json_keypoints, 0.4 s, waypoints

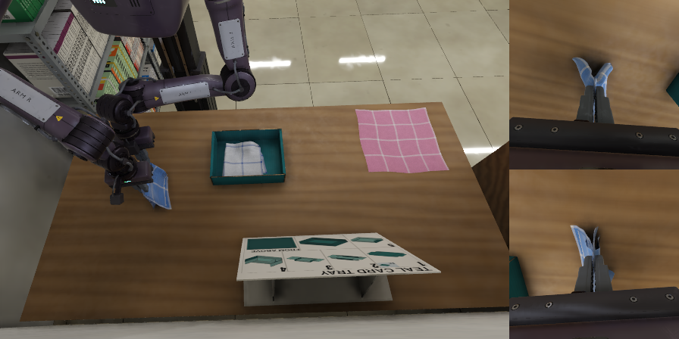R 447 15 124, -4 -1 -100, 27 -96 0, 3. L 353 -9 124, 16 5 -99, -28 96 0, 3. Base. Camera 742 401 871, -46 -7 -88, -11 99 -2
{"right": {"points": [451.5, 16.5, 244.3, 444.0, 25.8, 124.3, 450.3, 3.8, 124.4]}, "left": {"points": [334.0, -14.7, 241.9, 350.3, 1.9, 123.6, 356.5, -19.7, 123.6]}, "base": [0.0, 0.0, 0.000]}

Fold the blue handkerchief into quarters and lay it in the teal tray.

{"right": {"points": [452.7, -16.0, 284.3, 445.8, -6.4, 164.4, 450.7, -28.4, 164.4]}, "left": {"points": [333.0, -40.7, 282.2, 350.4, -26.3, 164.0, 354.9, -45.8, 164.0]}, "base": [-0.1, 0.0, 0.000]}
